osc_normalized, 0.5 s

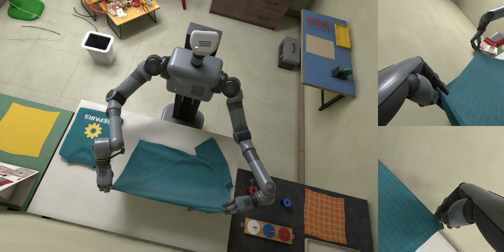R 739 -240 218, 33 11 -94, 88 31 35, 0, tips 14 49 122, 24 50 124, 6 54 128, -13 48 121. L 690 333 220, 38 -61 -70, -36 60 -71, 0, tips 7 -47 120, 23 -43 122, 6 -58 129, -13 -47 121. Base. Camera 793 24 1324, -40 3 -92, -24 96 13

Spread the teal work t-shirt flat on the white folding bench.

[0.013, 0.065, -0.088, 0.000, 0.000, 0.000, 1.00, 0.000, 0.000, 0.000, 0.000, 0.000, 0.000, 0.000, 0.000, 0.000, 0.000, 0.000, 0.000, 0.015, 0.064, -0.068, 0.000, 0.001, 0.012, 1.00, 0.000, 0.000, 0.000, 0.000, 0.000, 0.000, 0.000, 0.000, 0.000, 0.000, 0.000, 0.000, 0.000, 0.000, 0.000]
